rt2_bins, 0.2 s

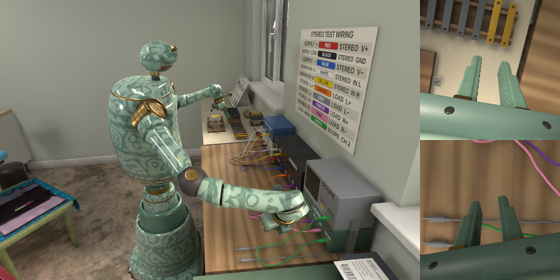R 475 -466 73, -11 50 -86, 98 22 0, 23. L 444 505 160, 39 1 -92, 1 -100 -1, 23. Base. Camera 272 -1104 707, 2 91 -41, 100 -5 -7

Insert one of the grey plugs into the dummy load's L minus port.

0 118 126 128 126 127 157 203 128 128 128 128 128 128 202 128 128 128
